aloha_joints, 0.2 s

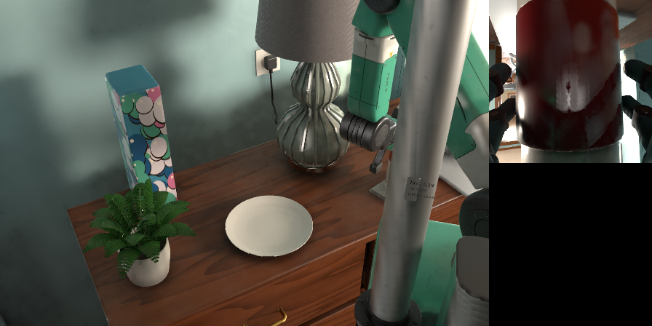R joints -43 45 133 69 -58 -92, 510 147 164, 77 -36 -53, 42 91 0, 97, tips 18 -59 147, 18 54 148, -18 54 148, -18 -57 147. Torso joints 888. Camera -549 175 854, 76 27 -60, 30 -95 -4
[-0.745, 0.787, 2.324, 1.196, -1.006, -1.601, 0.77, 0.018, -0.059, 0.147, 0.018, 0.054, 0.148, -0.018, 0.054, 0.148, -0.018, -0.057, 0.147, 0.888]

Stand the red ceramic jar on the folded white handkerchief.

[-0.752, 0.787, 2.327, 1.202, -1.007, -1.598, 1.00, 0.018, -0.073, 0.147, 0.018, 0.074, 0.147, -0.018, 0.075, 0.147, -0.018, -0.073, 0.147, 0.888]
